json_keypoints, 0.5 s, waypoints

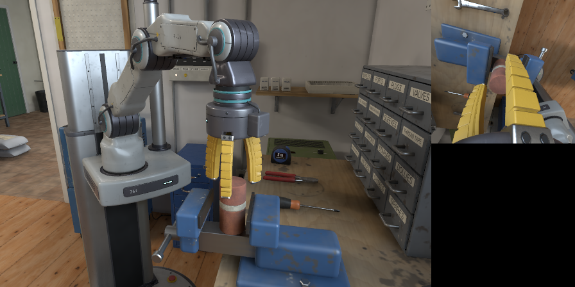R 592 45 180, 0 0 -100, -27 -96 0, 67. Camera 990 -249 417, -80 52 -31, 55 84 0
{"arm": {"points": [591.5, 45.2, 300.5, 603.6, 87.2, 180.5, 580.1, 3.0, 180.5]}}

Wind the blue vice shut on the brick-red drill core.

{"arm": {"points": [539.9, 1.4, 379.2, 592.9, 58.0, 269.6, 554.0, -55.6, 258.5]}}
